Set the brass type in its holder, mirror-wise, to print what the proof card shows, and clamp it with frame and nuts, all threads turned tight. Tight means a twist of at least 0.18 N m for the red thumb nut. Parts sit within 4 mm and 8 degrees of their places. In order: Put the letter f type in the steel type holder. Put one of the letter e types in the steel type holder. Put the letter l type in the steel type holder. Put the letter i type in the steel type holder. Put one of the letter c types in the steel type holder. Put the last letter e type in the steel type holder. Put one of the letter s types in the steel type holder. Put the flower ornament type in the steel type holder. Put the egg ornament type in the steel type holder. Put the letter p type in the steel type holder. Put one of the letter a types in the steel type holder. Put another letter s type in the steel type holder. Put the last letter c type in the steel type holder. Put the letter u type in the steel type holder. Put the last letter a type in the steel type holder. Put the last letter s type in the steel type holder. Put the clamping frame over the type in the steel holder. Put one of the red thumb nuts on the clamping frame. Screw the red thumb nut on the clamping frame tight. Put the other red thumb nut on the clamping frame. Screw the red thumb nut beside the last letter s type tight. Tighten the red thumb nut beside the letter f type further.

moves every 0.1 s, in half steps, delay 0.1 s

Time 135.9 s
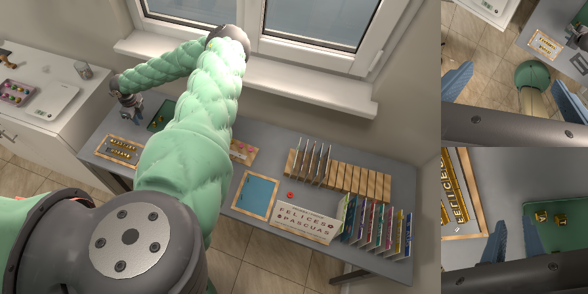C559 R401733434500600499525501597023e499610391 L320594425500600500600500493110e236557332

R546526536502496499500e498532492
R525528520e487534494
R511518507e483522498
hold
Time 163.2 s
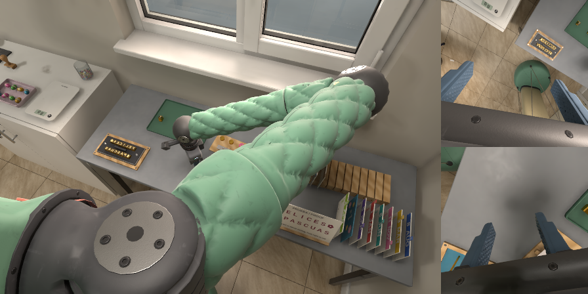C559 R467729377500600500464500593057e570612353 L320594425500600500600500493110e235557332

R621498458500534500500
R626500458500536500500
R622498460500534500500
R624498459499532498500e558470400
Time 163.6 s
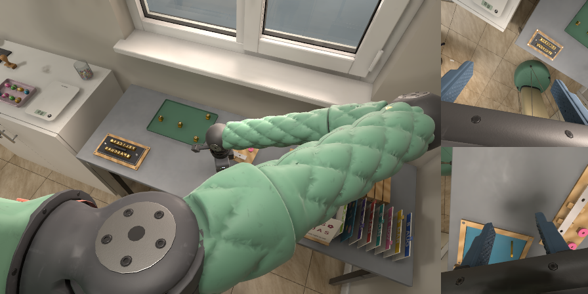C559 R493729369500600500489500599057e589607329 L320594425500600500600500493110e235557332

R623498457499530498500e552466401
R626498458500530500500e546468395
R621500458500530500500e539470399
R624500459500530500500
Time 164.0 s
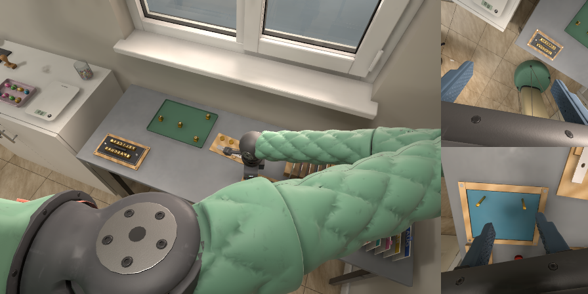C559 R520729360500600500512500599057e602600305 L320594425500600500600500493110e235557332

R622502460500526500500
R620506459500524500500
R610520463500520500500
R589534470499516498500
